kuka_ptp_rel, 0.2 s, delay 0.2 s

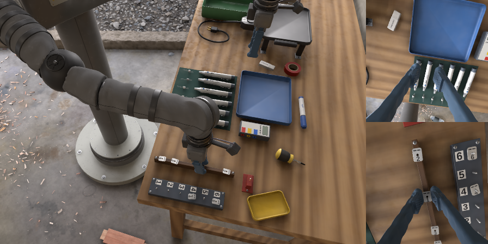R joints 74 -2 -77 35 -139 94 -25, 701 -18 33, 9 5 -99, 54 -84 0, 15. L joints 79 54 -72 92 -140 124 30, 560 346 183, 0 1 -100, 59 -81 0, 27. Camera 925 -314 803, -41 39 -83, 67 74 1

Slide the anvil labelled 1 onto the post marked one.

R: PTP_REL {A1 -0.25, A2 5.78, A3 0.53, A4 8.80, A5 -1.19, A6 2.98, A7 0.93}
R: GRIP(10.5)
